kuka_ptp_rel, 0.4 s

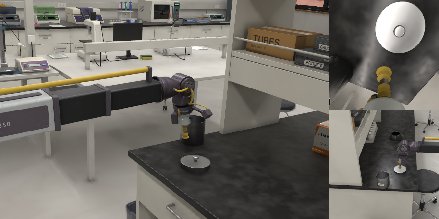R joints -47 92 133 163 0 -84 57, 598 589 883, 11 10 -99, -17 -98 -12, 40. Torso joints 541. Camera 761 -694 1403, -18 93 -31, 98 20 5

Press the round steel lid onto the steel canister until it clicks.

PTP_REL {A1 2.26, A2 -3.58, A3 7.1, A4 6.7, A5 0.44, A6 -3.27, A7 -2.33}
GRIP(0.0)
